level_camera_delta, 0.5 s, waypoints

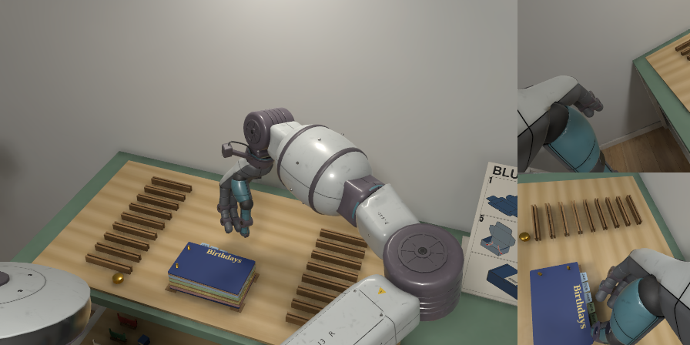R -40 857 927, 4 86 -50, -48 46 75, 33, tips 21 31 153, 34 85 154, 9 85 154. L -709 742 991, 0 100 0, -21 0 -98, 119, tips 21 13 152, 30 -130 154, 6 -130 154. Base. Camera 985, 0 61 80, 100 -1 0

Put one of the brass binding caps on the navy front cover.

R328518467530439519501t500500500i500500500m500499500 L499500500
